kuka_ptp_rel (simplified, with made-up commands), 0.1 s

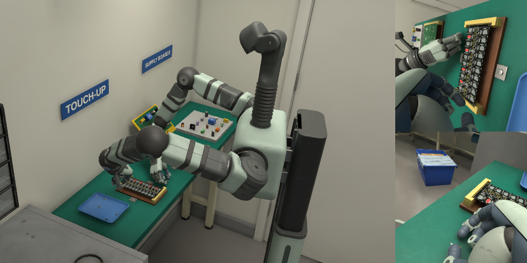R joints 110 17 5 93 -36 -46 -63, 372 -131 0, -58 6 -81, 11 99 -1, 4, tips 14 27 91, 15 51 91, 5 36 62, -8 34 55. L joints 118 17 33 91 -4 -32 -126, 521 31 76, 37 -15 -92, 52 85 7, 4, tips 14 -27 91, 15 -51 92, 5 -37 62, -8 -34 55. Torso joints 689. Base. Camera 89 1257 1049, 11 -86 -49, -98 -18 8

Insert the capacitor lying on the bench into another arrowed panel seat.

R: PTP_REL {A1 0.06, A2 -0.09, A3 0.08, A4 0.09, A5 0.03, A6 0.09, A7 0.08}
R: GRIP(4.4)
L: GRIP(4.2)
